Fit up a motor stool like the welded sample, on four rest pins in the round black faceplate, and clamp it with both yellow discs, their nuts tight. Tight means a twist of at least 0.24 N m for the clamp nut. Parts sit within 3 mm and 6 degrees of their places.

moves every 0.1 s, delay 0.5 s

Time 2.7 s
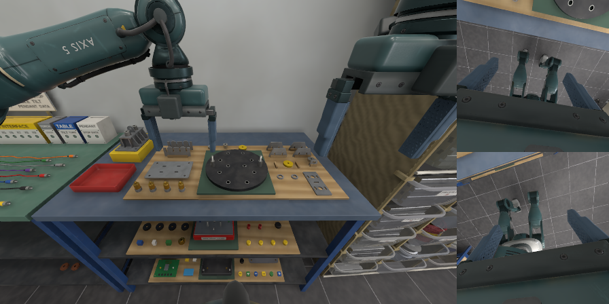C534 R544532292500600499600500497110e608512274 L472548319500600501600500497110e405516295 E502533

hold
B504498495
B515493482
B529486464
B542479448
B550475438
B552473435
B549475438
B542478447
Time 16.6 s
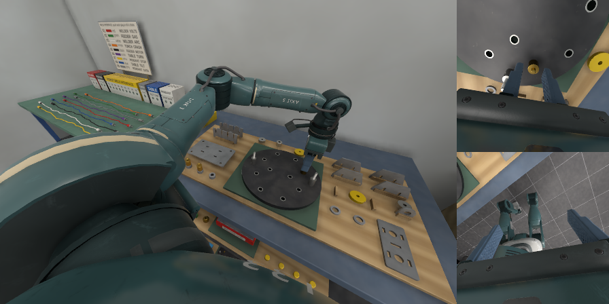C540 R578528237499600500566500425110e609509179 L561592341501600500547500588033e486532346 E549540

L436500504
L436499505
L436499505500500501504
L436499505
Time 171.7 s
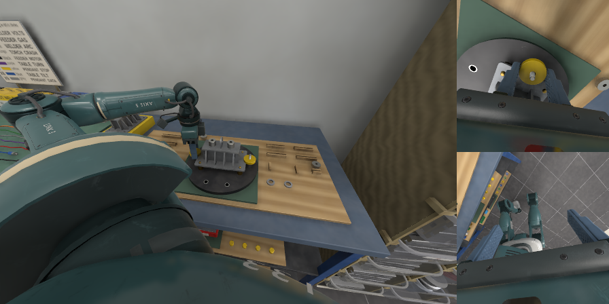C540 R578528237499600500566500425110e609509179 L465595357499600501490499599043e401540319 E549540

L500501500500500500510
hold
hold
hold
hold
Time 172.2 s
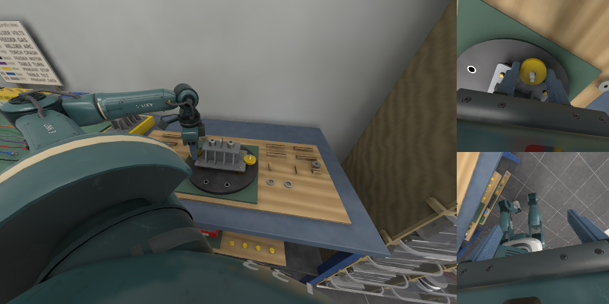C540 R578528237499600500566500425110e609509179 L465596357499600501490499599043e401539319 E549540

L500489500
L500474501e500504501
L501458501e504504504
L502448500e507505509
L510447500500497500500e515503517
L521453500500492500500
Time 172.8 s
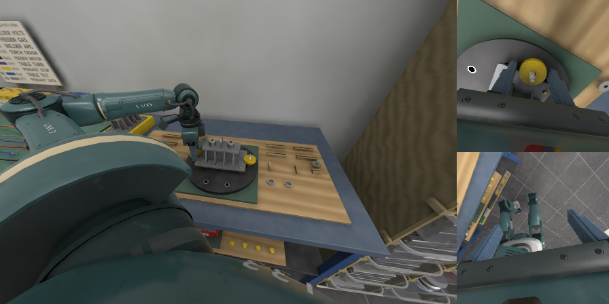C540 R578528237499600500566500425110e609509179 L465596357499600501490499599053e401539319 E549540

L538475499499485501500
L552497498499480501500
L560509498500478500500
L560511498500477500500
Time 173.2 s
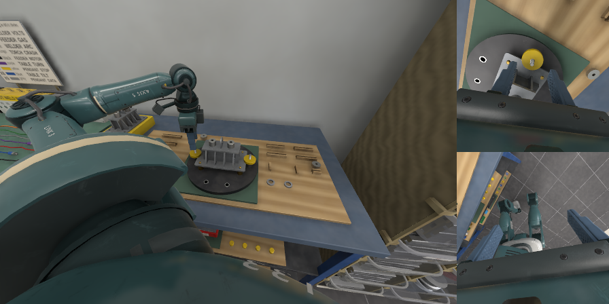C540 R578528237499600500566500425110e609509179 L465581357499600501490499599053e402541320 E549540

L560511498500477500500
L560512498501477500500
L560512498501476500500
L559512498500476500500
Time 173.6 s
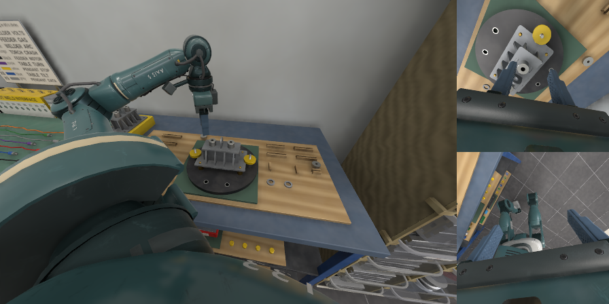C540 R578528237499600500566500425110e609509179 L479569357499600500471499596053e414541333 E549540

L560511498500477499500
L560511498501477499503e554501507
L560511499501477499500e555499503
L559511499501477499500
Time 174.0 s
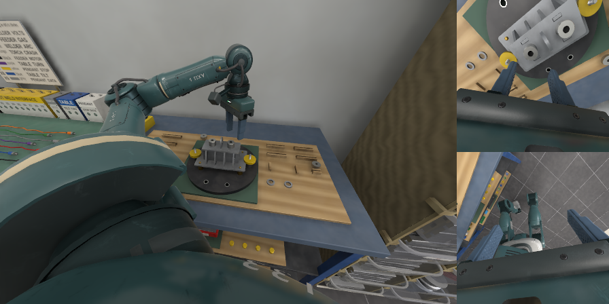C540 R578528237500600500566500425110e609509179 L504573356499600500441499581053e435542345 E549540

L559511499501477500496
L559511499501477500500
L560511499501477499500
L559511499501477499500
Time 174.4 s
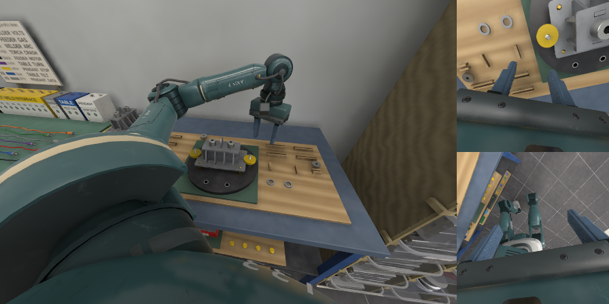C540 R578528237500600500566500425110e609509179 L530578356499600500418499557055e458543350 E549540

L555513499501478499500
L549517499501481499500
L533525501501487499500
L517532501501493499500
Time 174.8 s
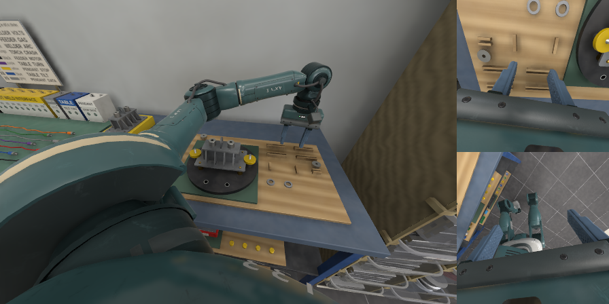C540 R578528237499600499566500425110e609509179 L554583355499600500404499527052e482543348 E549540

L505532502
L501526501
L500514501
L500505501500500500500
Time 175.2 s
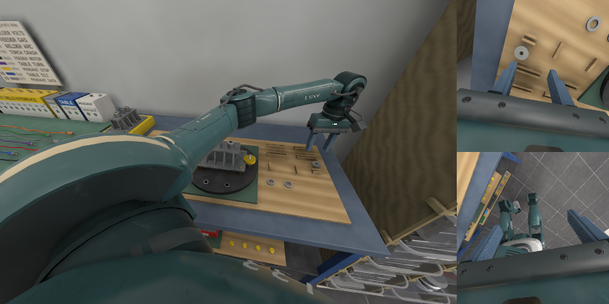C540 R578528237499600500566500425110e609509179 L577588355499600500400499496052e505544338 E549540

hold
hold
L499506499500500500490
L498513498
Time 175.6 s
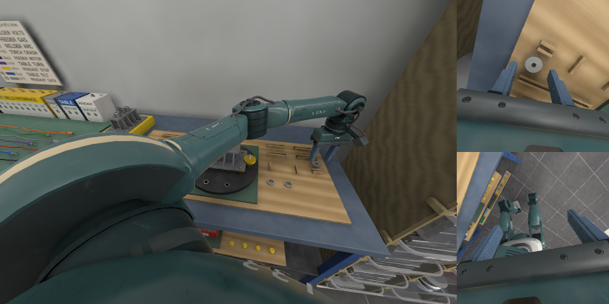C540 R578528237499600500566500425110e609509179 L582601355500600500401500490052e510549334 E549540

L498516498
L500512499
L500507500
hold
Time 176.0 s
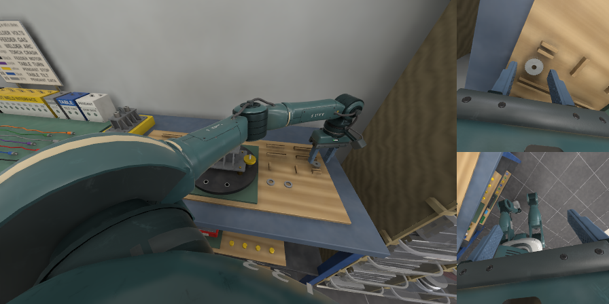C540 R578528237499600500566500425110e609509179 L582602355500600500401500490052e510549334 E549540

hold
L500500500500500500479
hold
hold
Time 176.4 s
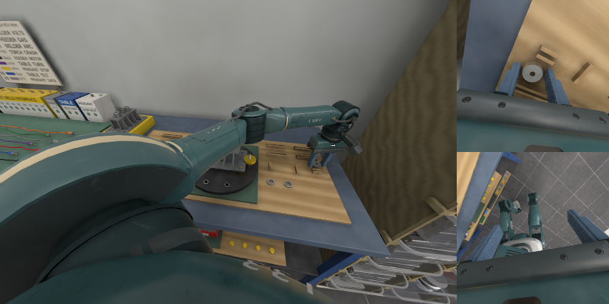C540 R578528237499600500566500425110e609509179 L582607354500600500401500490042e509552334 E549540

hold
hold
hold
hold
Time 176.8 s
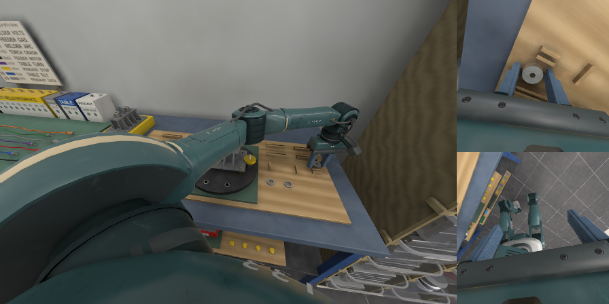C540 R578528237499600500566500425110e609509179 L582608354500600500401500490037e509552334 E549540

hold
L500492500
L500485500
L500481500
L500485500
L500491500
hold
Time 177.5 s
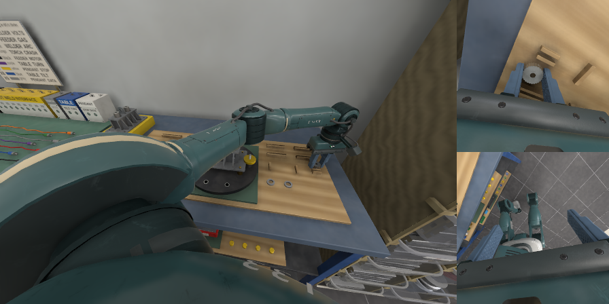C540 R578528237499600500566500425110e609509179 L582608354500600500401500490031e509552334 E549540

hold
hold
L488495500500495500500
L475491499500488500500
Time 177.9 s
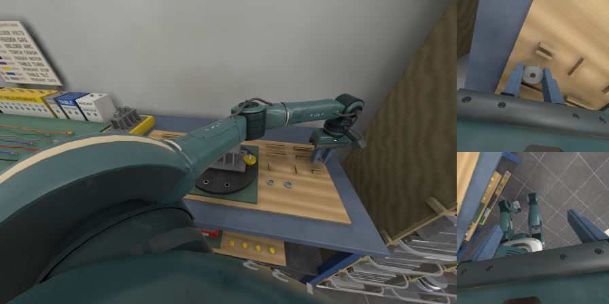C540 R578528237499600500566500425110e609509179 L581601354500600500401500490031e509549335 E549540

L460486498499481500500
L451483496499476500500
L444480497499473500500
L442479497499472501500
L442479496499472501500
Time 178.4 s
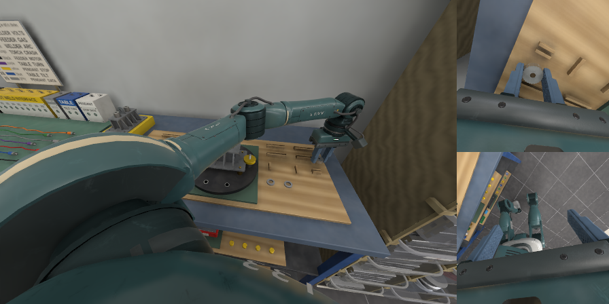C540 R578528237499600500566500425110e609509179 L580600354500600500401500487031e507549336 E549540

L442479496499472501500
L441479496499472501500
L442479497499472501500
L444482497499473501500
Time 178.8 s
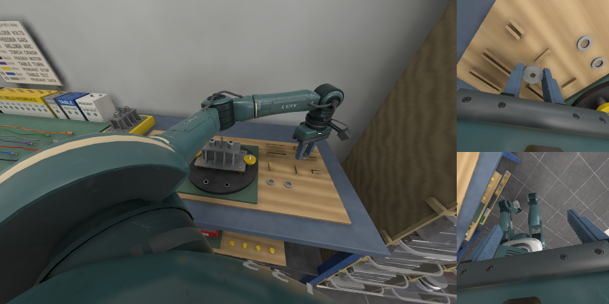C540 R578528237499600500566500425110e609509179 L561593353501600500410501457031e486549346 E549540

L449487497499476501500
L465503497499483501500
L482519498499491501500
L493522500500496501500
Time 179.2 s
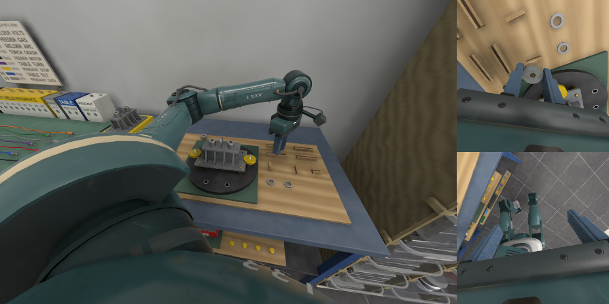C540 R578528237499600500566500425110e609509179 L537585351501600500434501425031e463547350 E549540

L498515500
L500507500
hold
hold
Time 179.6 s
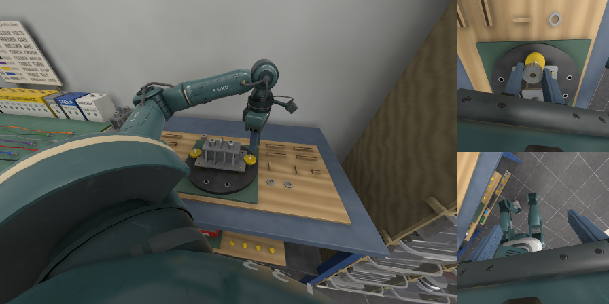C540 R578528237499600500566500425110e609509179 L518580350501600500460500408031e444545348 E549540

hold
L499499499
L499499498501500500500
hold
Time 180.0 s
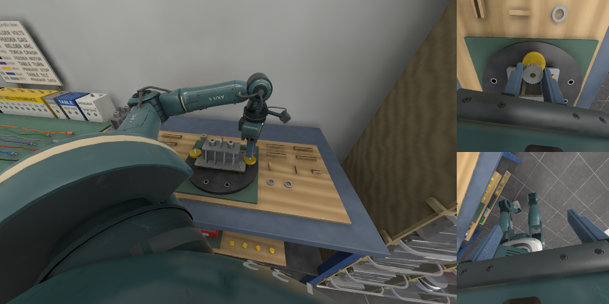C540 R578528237499600500566500425110e609509179 L516588350500600500465500406031e442547347 E549540

L500501499
L500503499
L500505500
L500507500
L500507500
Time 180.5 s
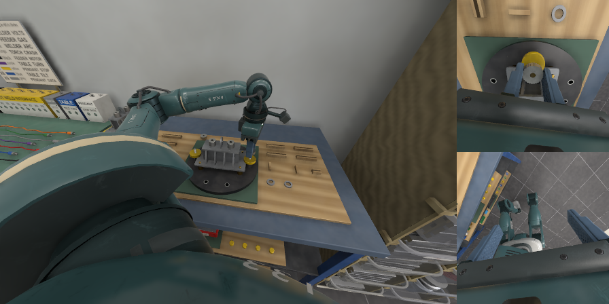C540 R578528237499600500566500425110e609509179 L515588349500600501465501406031e441547347 E549540

L500507500
L500505500
L500503500
L499501500500500501500
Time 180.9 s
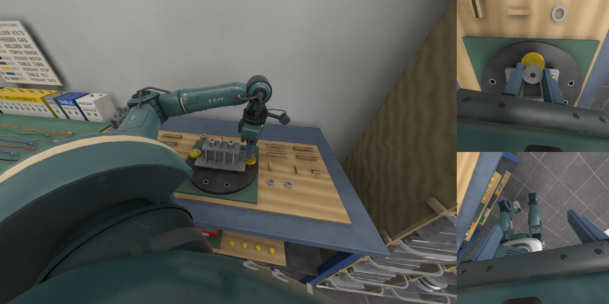C540 R578528237499600500566500425110e609509179 L515589349500600501465501406031e441547347 E549540

hold
hold
L499500500500524500500
L499500500500549500500e500497500
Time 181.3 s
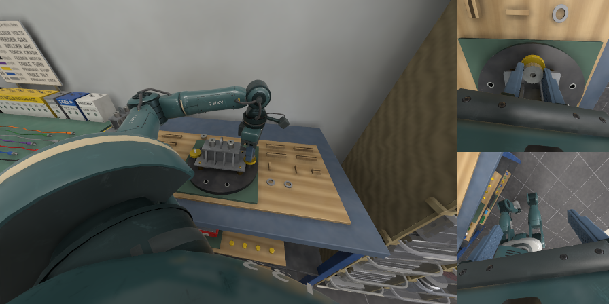C540 R578528237499600500566500425110e609509179 L515592349500600500465501406031e441548347 E549540

L499500500500561500500
L499500500500561500500
L499500500500562500500
L499500500500562500500
L500500500499562500500
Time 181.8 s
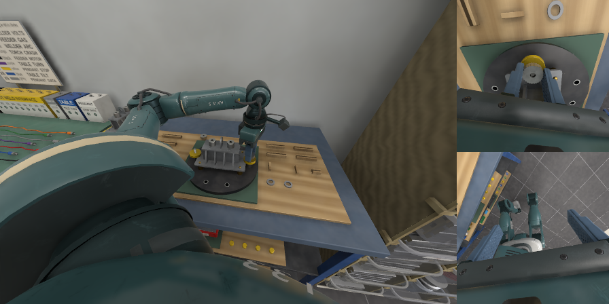C540 R578528237499600500566500425110e609509179 L515592349500600500446500416031e441548347 E549540

L500500500499562500500
L500500500500561500500e498498500
L500500500500561500500
L500500500499561500500
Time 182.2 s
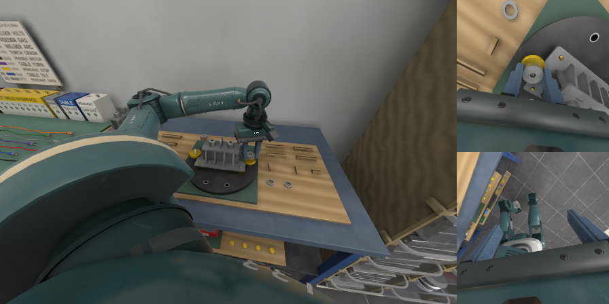C540 R578529237499600500566500425110e609509179 L515592349500600501401500488031e441548347 E549540

L500500500499562500500
L500500500499561500500
L500500500499561499500
L500500500498561499500e499496500
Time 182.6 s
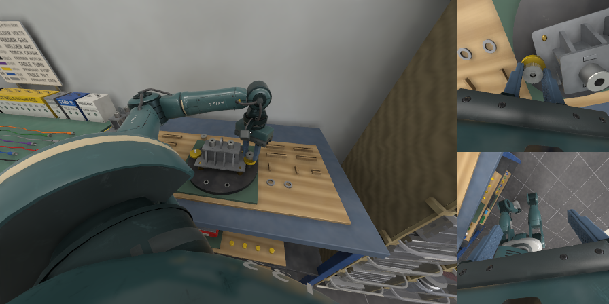C540 R578529237499600500566500425110e609509179 L515592349500600501428499569031e441548347 E549540

L500500500498561500500
L500500500499561500500
L500500500499561500500
L500500500499561500500
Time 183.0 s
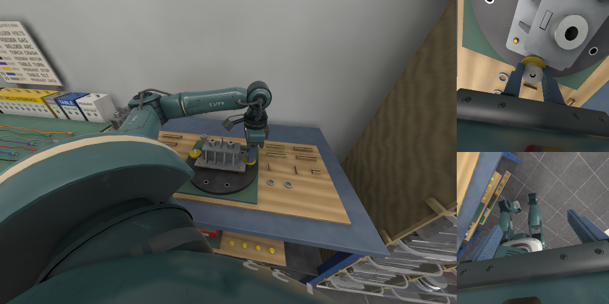C540 R578529237499600500566500425110e609509179 L515592349499600501507499600031e441548347 E549540

L500500500499561500500
L500500500499561500500
L500500500499561500500
L499500500499561500500e499498500
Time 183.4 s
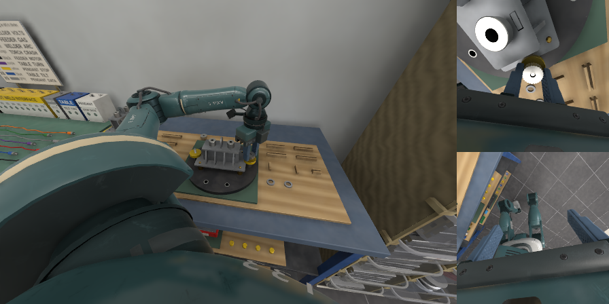C540 R578528237499600500566500425110e609509179 L515592349500600501582499558031e441547347 E549540

L499500500500561500500
L499500500500561500500
L499501500500558500515
L499501500500537500507
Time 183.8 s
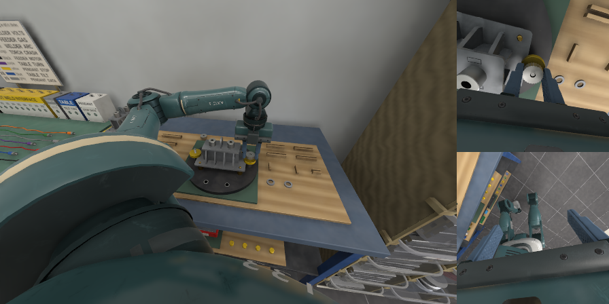C540 R578528237499600500566500425110e609509179 L515592349500600500597500474031e441548347 E549540

L500500500500515500500
hold
L501500500500496500500
L500500500500475500500
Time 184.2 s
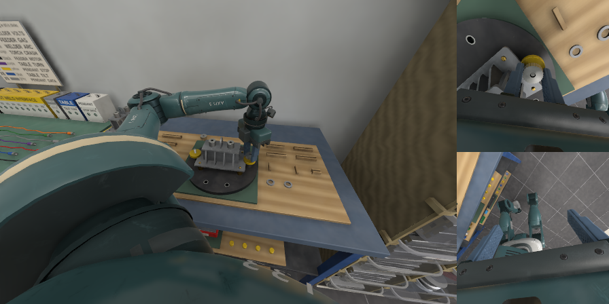C540 R578529237499600500566500425110e609509179 L515592349500600500542501409031e441548347 E549540

L500500500500453500500
L500500500500441500500e498497500
L500500500500439500500
L500500500501438500500
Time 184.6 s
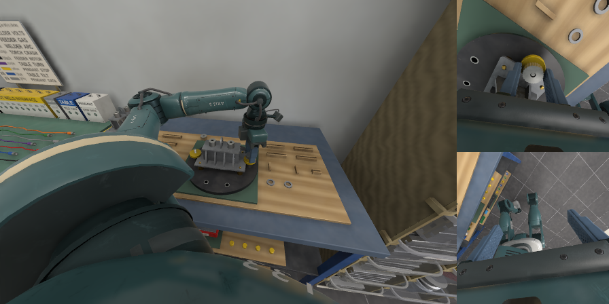C540 R578529237499600500566500425110e609509179 L515592349499600501520501402038e441548347 E549540

L499500500501438500500
L500500500500438500500
L500500500500439500500
L500500500500439500500
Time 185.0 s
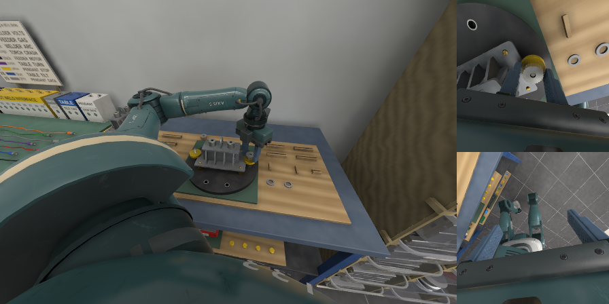C540 R578528237499600500566500425110e609509179 L515592349500600500576500436038e441548347 E549540

L500500500500438500500e500497500
L500500500500438500500
L500500500501439500500
L500501500501439501500
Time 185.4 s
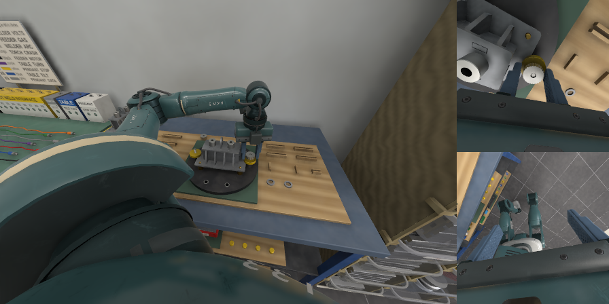C540 R578528237499600500566500425110e609509179 L515592349500600500598500519038e441548347 E549540

L500500500500439501500
L500500500500438500500
L500500500501438500500
L500500500501438500500e499498500
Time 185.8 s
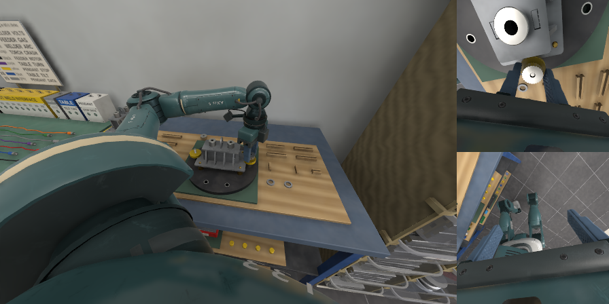C540 R578528237499600500566500425110e609509179 L515592349500600500548500588038e441547347 E549540

L500500500500439500500
L500500500500439500500
L500500500500439500500
L500500500500439500500
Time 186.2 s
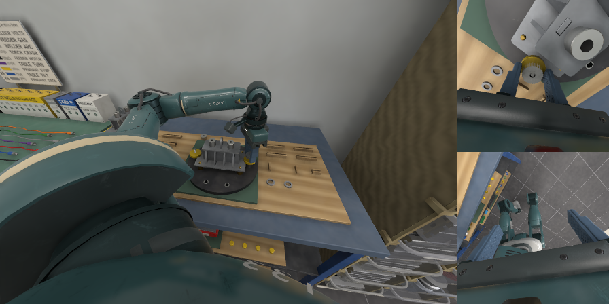C540 R578528237499600500566500425110e609509179 L515592349500600500462500592038e441548347 E549540

L500500500500438501500
L500500500500438501500e501498500
L500500500501439501500
L500500500501439500500
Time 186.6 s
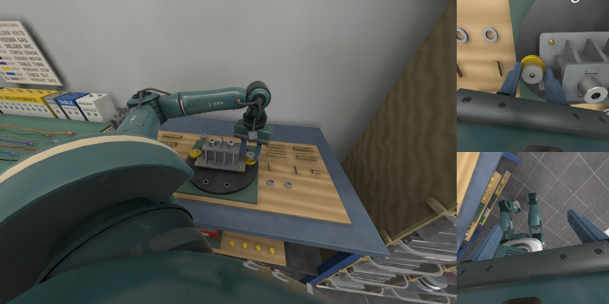C540 R578528237499600500566500425110e609509179 L515592349500600500404500529038e441548347 E549540

L500500500500443500483
L500500500500463500500
L500500500500485500500
hold
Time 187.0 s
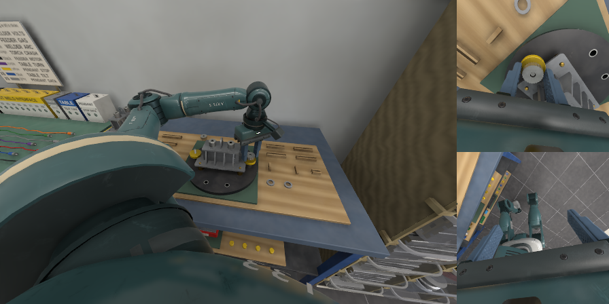C540 R578529237499600500566500425110e609509179 L515593349500600500411500454038e441548347 E549540

hold
hold
L500500500500525500500
L500500500500550500500
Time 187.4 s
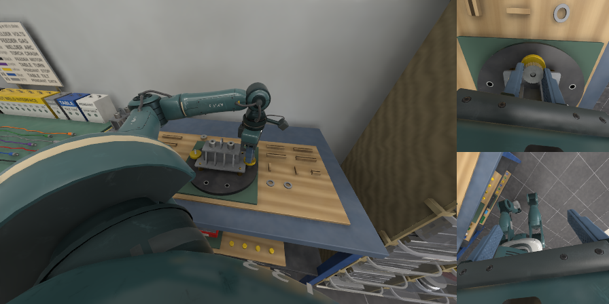C540 R578529237499600500566500425110e609510179 L515593349500600501468501405031e441549347 E549540

L500500500500561500500
L500500500499561500500
L500500500499561500500
L500500499499561500500
L500500499500562500500e498498500
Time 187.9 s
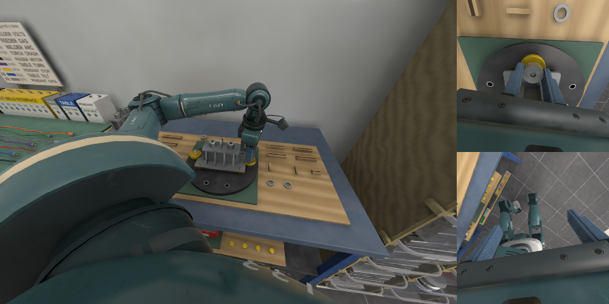C540 R578529237499600500566500425110e609510179 L515593349500600500466500406031e441549347 E549540

L500500499499562500500
L499500499499561500500
L499500499499561500500
L499500500499561500500
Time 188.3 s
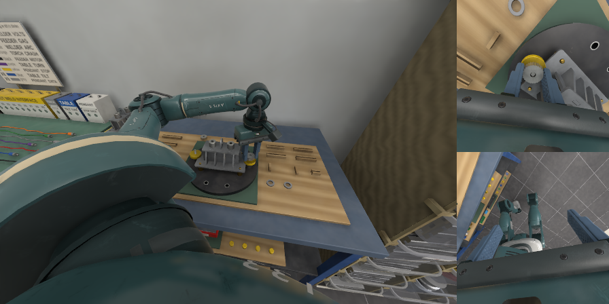C540 R578529237499600500566500425110e609510179 L515593349500600500403500475031e441550347 E549540

L499500500499562500500
L499500500499562500500e498497500
L499500500499562500500
L499500500499561500500
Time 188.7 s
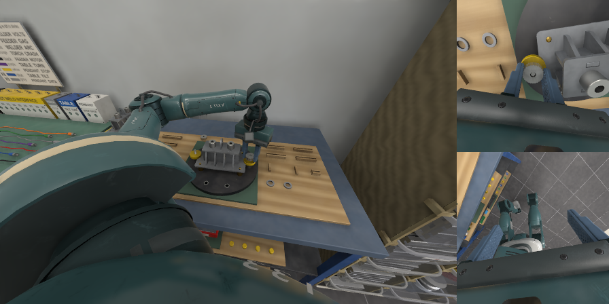C540 R578530237499600500566500425110e609510179 L515593349500600501419499559031e441549347 E549540

L499500500499561500500
L499500500499562500500
L499500501499562500500
L499500501499562501500
